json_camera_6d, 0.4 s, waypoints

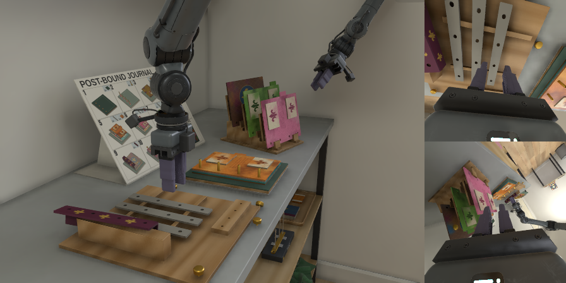R 365 -196 1318, -55 71 -44, 52 -11 -84, 19. L -83 88 831, 1 96 29, 41 -27 87, 36. Base. Camera 1220, -1 -96 -29
{"right": {"position": [0.365, -0.196, 1.318], "rotation": [0.651, 0.693, 0.310, 0.523, -0.114, -0.845], "gripper": 0.019}, "left": {"position": [-0.083, 0.088, 0.831], "rotation": [-0.912, -0.115, 0.394, 0.410, -0.269, 0.871], "gripper": 0.036}, "base": [0.000, 0.000, 0.000]}

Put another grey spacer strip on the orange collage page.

{"right": {"position": [0.312, -0.173, 1.356], "rotation": [0.560, 0.605, 0.566, 0.714, -0.006, -0.700], "gripper": 0.019}, "left": {"position": [-0.085, 0.091, 0.832], "rotation": [-0.912, -0.115, 0.394, 0.410, -0.269, 0.872], "gripper": 0.036}, "base": [0.000, 0.000, 0.000]}
